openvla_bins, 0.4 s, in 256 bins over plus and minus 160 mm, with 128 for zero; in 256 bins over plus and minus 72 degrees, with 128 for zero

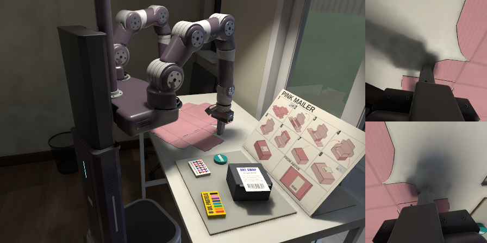R 182 52 1223, -4 89 46, 69 36 -63, 0. L -104 -91 1473, -4 89 46, 71 35 -61, 0. Base. Camera 1433, 4 -89 -46

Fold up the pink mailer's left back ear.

124 126 129 128 128 128 0 129 125 128 128 129 128 0 128 128 128
